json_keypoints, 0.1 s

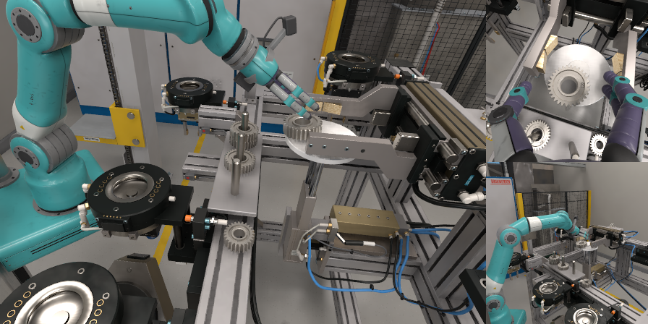R 434 -394 245, 69 -39 -61, -44 -89 8, 88, tips 0 -51 122, 10 50 123, -10 51 123. Camera 28 -703 471, 54 59 -60, 76 -64 6
{"arm": {"points": [352.2, -346.4, 318.9, 458.2, -345.5, 241.0, 410.7, -441.8, 249.8], "thumb": [0.0, -51.5, 122.1], "index": [9.7, 50.1, 122.9], "middle": [-9.7, 51.1, 123.0]}}

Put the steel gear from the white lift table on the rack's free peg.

{"arm": {"points": [353.8, -347.4, 313.3, 460.2, -347.3, 235.9, 411.3, -443.2, 243.8], "thumb": [0.0, -51.7, 122.0], "index": [9.7, 50.5, 122.9], "middle": [-9.7, 50.9, 123.0]}}
